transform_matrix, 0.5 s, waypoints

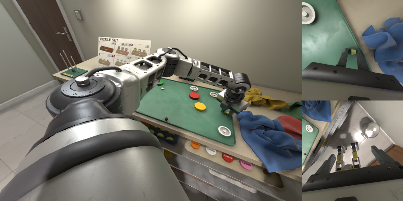R 372 -156 315, 0 0 -100, 0 -100 0, 110. L 600 221 23, 34 -2 -94, -5 -100 0, 27. Base. Head 63 42. Camera 79 74 436, 34 66 -67, 89 -46 0
right matrix: 1.000 0.000 0.000 0.372 0.000 -1.000 -0.001 -0.156 0.000 0.001 -1.000 0.315; gripper: 0.110
left matrix: 0.939 -0.049 0.341 0.600 -0.047 -0.999 -0.016 0.221 0.341 -0.001 -0.940 0.023; gripper: 0.027
base: 0.000 0.000 0.000
head: 1.091 0.728

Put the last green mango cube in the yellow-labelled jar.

right matrix: 1.000 0.000 0.000 0.372 0.000 -1.000 -0.001 -0.156 0.000 0.001 -1.000 0.316
left matrix: 0.938 -0.050 0.342 0.599 -0.048 -0.999 -0.016 0.221 0.342 -0.001 -0.940 0.022; gripper: 0.011
head: 1.089 0.727
